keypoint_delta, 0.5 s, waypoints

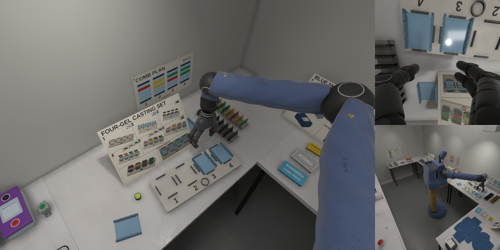R 123 890 661, 0 100 -1, -80 -1 -60, 86, tips 0 -55 176, 15 54 178, -15 54 178. Base. Camera 1001, 4 77 64, 100 -5 0

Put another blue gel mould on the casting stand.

R461511653497499508506500497t500500500i500500500m500500500 B500500500
